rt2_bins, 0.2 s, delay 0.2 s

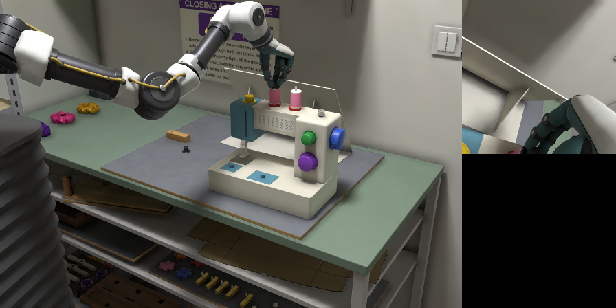R 522 -616 1127, 2 -2 -100, 87 -49 3, 8, tips 15 34 124, 24 56 126, 6 58 125, -10 43 57, -21 42 52. Base. Camera -852 -1004 1570, 85 32 -42, 34 -94 -2

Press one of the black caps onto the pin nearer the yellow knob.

0 128 127 136 129 128 128 255 128 128 128 128 128 128 128 128 128 128 128 128 128 128 128 128 128 128
